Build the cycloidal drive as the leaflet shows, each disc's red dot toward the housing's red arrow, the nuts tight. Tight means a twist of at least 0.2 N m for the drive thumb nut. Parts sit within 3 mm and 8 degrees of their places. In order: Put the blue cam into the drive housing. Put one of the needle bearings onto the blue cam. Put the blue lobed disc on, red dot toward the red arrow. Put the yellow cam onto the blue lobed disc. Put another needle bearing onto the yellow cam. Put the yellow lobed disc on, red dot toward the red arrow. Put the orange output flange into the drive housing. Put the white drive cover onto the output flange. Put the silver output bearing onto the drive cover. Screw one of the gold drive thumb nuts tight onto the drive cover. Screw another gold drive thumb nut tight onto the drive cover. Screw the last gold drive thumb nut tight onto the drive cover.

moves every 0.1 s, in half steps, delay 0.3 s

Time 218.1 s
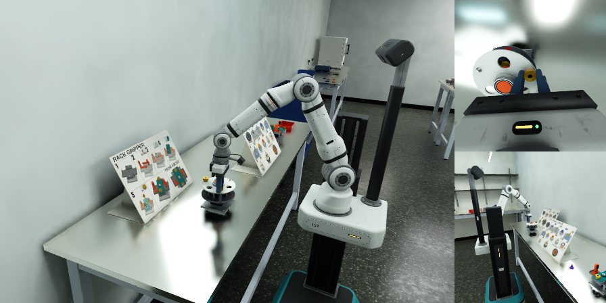C522 R499668555499600500465500406024e576554557

R508500497498610500500
R506500497498612500500
R505500495498612500500
R505500495498612500500
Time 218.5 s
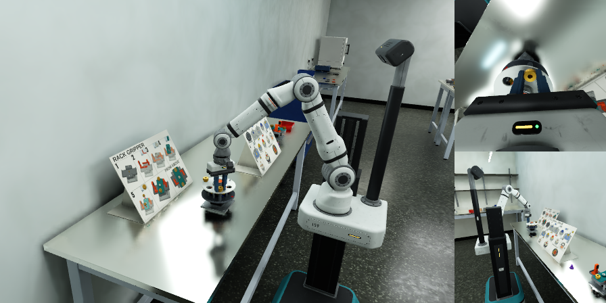C522 R500668555499600500408500462024e575554557

R503500495498612500500
R503500495498612500500
R503500495498612500500
R501500496498612500500
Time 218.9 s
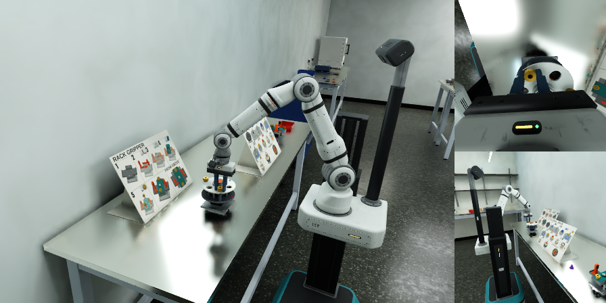C522 R500668555500600501409500542024e575554557

R502500498498586500500
R502500498498542500500
R502500498500512500500
hold
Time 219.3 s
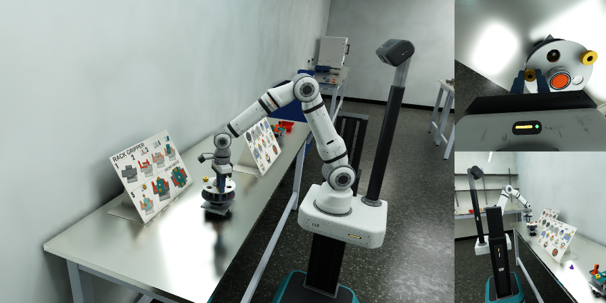C522 R500668555500600500467500595024e575554557

hold
hold
R502500498500500500511
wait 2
R502500498500498500500
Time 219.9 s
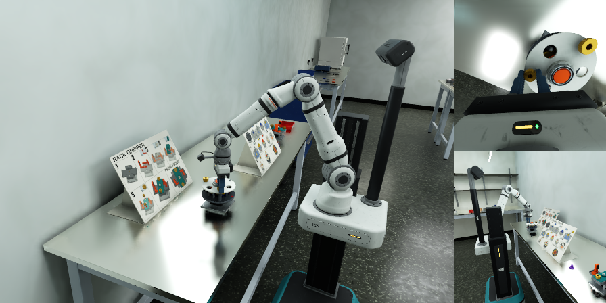C522 R500668555500600500478500598024e575554557

hold
hold
R498498500500476500500
R498498500500434500500
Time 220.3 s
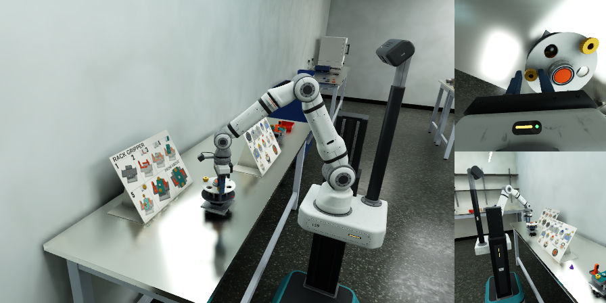C522 R501668555500600500478500597035e576554557

R500500502500404500500
R502500502500396500500
R500500500500394500500
R500500500500394500500
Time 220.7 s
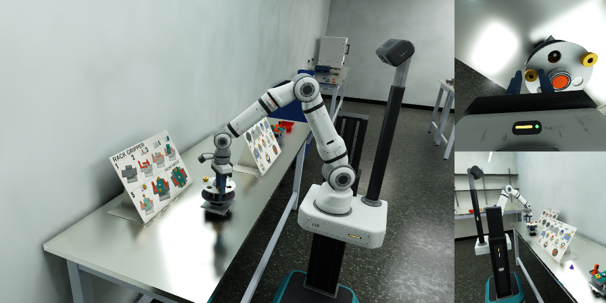C522 R500668555500600500449500586035e576554557

R500500500500394500500
R500500500500392500500
R500500500500392500500
R500500500502394500500
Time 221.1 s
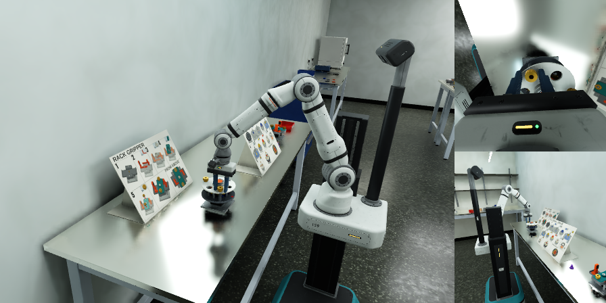C522 R500668555500600500403500525035e576554557

R500500500502394500500
R500498498500394500500
R500500500500394498500
R500500500500394500500
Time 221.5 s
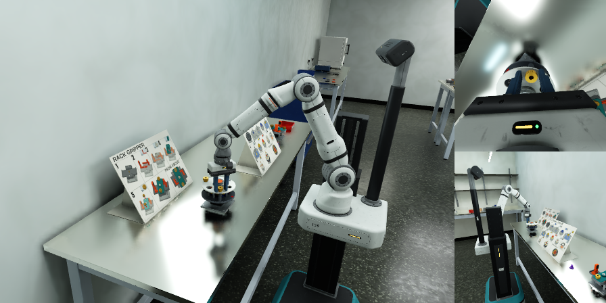C522 R501668555500600500414500449035e576554557

R500500500500392500500
R500498500502392500500
R500500500502416500500
R500500500500460500500
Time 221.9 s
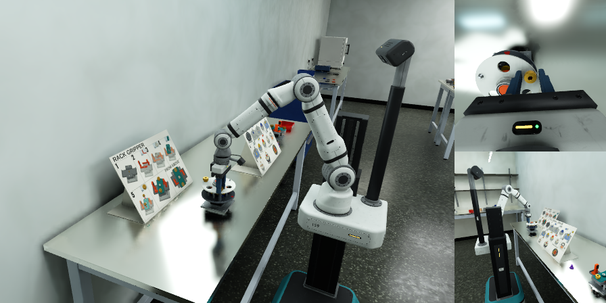C522 R500668555500600499475499403035e576554557

R500500500500490500500
hold
R500500500500500500465
hold
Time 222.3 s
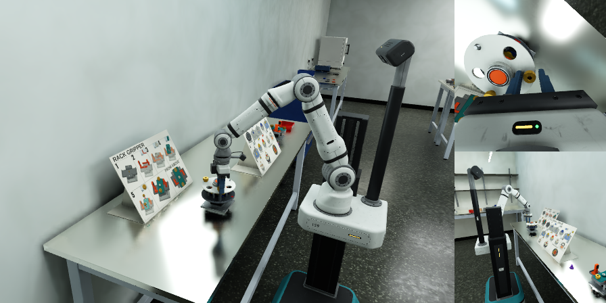C522 R500668555500600500523500403035e576554557

hold
hold
hold
hold
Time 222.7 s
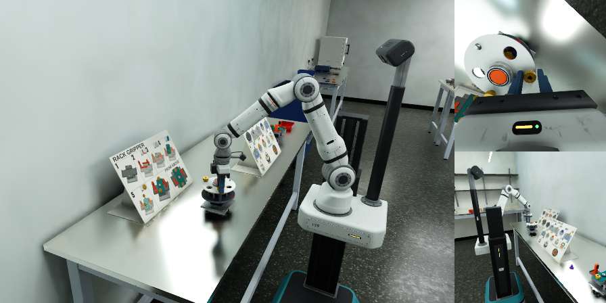C522 R500668555500600500523500403026e576554557

R502500498500524500500
R502500498500566500500
R502500498500596500500
R500500500500606500500
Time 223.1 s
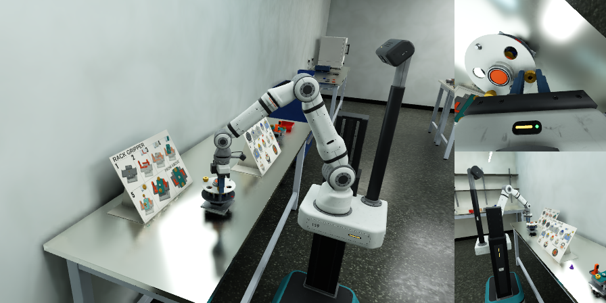C522 R500668555500600500521500402024e576554557

R500500500498608500500
R500500500498608500500
R502500502498606500500
R502500502500606500500
